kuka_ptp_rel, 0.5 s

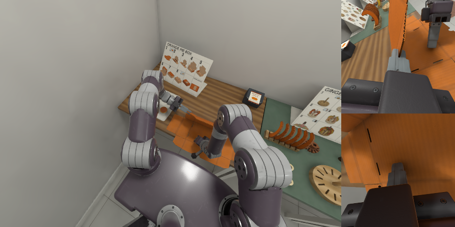R joints -33 50 40 104 -9 -51 48, 363 42 19, 42 42 -80, -1 -88 -47, 0. L joints 25 63 27 67 -119 -86 -17, 455 161 141, 0 -97 -25, -80 15 -58, 2. Torso joints 818. Base. Camera 1 36 840, 46 27 -84, 50 -87 0

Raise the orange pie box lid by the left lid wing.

R: PTP_REL {A1 0.03, A2 -0.03, A3 0.07, A4 0.06, A5 -0.01, A6 -0.13, A7 -0.03}
L: PTP_REL {A1 -1.32, A2 5.59, A3 -5.89, A4 -5.26, A5 1.42, A6 -2.64, A7 21.16}
L: GRIP(0.0)
